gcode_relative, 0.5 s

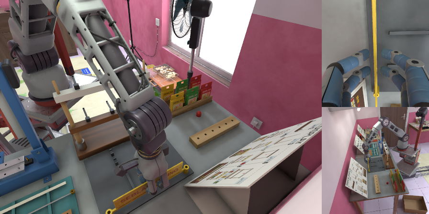R 842 -223 73, 1 0 -100, -77 64 -1, 16, tips 18 -16 147, 18 16 146, -18 16 147, -18 -16 147. Base. Camera 946 -460 572, -24 73 -64, 95 32 1

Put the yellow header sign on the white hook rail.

G91 G1 X0.0 Y0.1 Z-0.5 A0.0 B0.0 C0.0 S2.0
M100 (thumb) 0.0 9.1 0.8
M100 (index) 0.0 -7.4 0.1
M100 (middle) 0.0 -6.8 0.1
M100 (ring) 0.0 7.2 0.9
